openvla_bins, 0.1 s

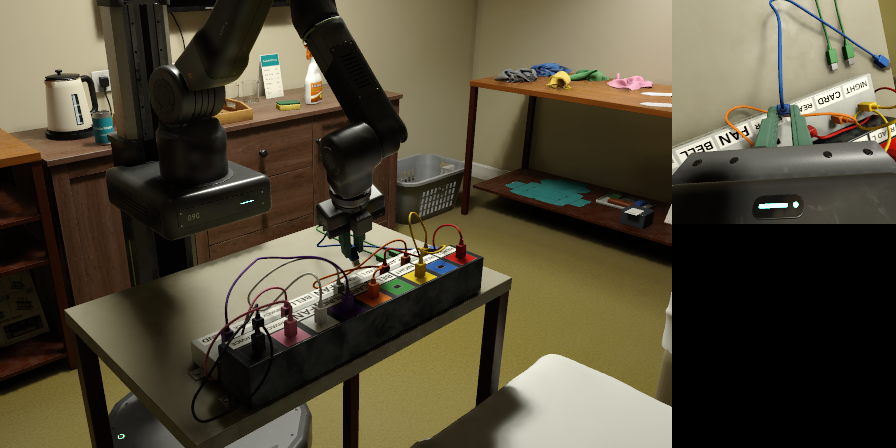R 30 42 1146, 4 69 72, 87 -38 31, 15. Base. Camera 566, 0 -93 -38

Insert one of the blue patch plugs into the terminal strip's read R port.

134 133 116 132 107 138 0 128 128 128
